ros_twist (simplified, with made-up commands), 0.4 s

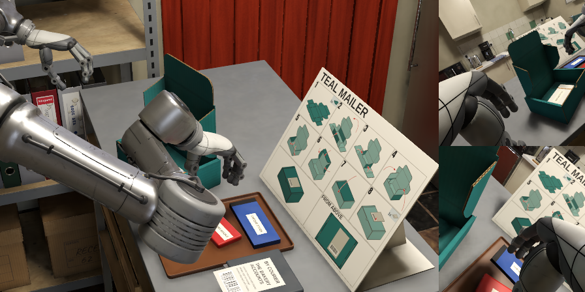R 579 -249 971, -1 0 -100, 99 -17 -1, 66, tips 12 9 134, 25 92 135, 6 92 135, -11 93 131. L 543 220 1037, 12 -36 -92, -77 55 -32, 45, tips 14 -20 134, 25 -81 135, 6 -81 135, -12 -81 131. Base. Camera -217 -1164 1864, 56 62 -55, 74 -67 0

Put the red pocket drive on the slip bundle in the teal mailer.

right_twist: {linear: {x: -0.025, y: -0.061, z: 0.014}, angular: {x: 0.00, y: 0.01, z: 0.01}}
right_gripper: {position: 0.066}
right_thumb: {thumb_x: 0.000, thumb_y: 0.000, thumb_z: 0.000}
right_index: {index_x: 0.000, index_y: 0.000, index_z: 0.000}
right_middle: {middle_x: 0.000, middle_y: 0.000, middle_z: 0.000}
right_ring: {ring_x: 0.000, ring_y: 0.000, ring_z: 0.000}
left_twist: {linear: {x: -0.002, y: -0.002, z: 0.001}, angular: {x: 0.00, y: 0.00, z: 0.00}}
left_gripper: {position: 0.045}
left_thumb: {thumb_x: 0.000, thumb_y: 0.000, thumb_z: 0.000}
left_index: {index_x: 0.000, index_y: 0.000, index_z: 0.000}
left_middle: {middle_x: 0.000, middle_y: 0.000, middle_z: 0.000}
left_ring: {ring_x: 0.000, ring_y: 0.000, ring_z: 0.000}
cmd_vel: {linear: {x: 0.000, y: 0.000}, angular: {z: 0.000}}
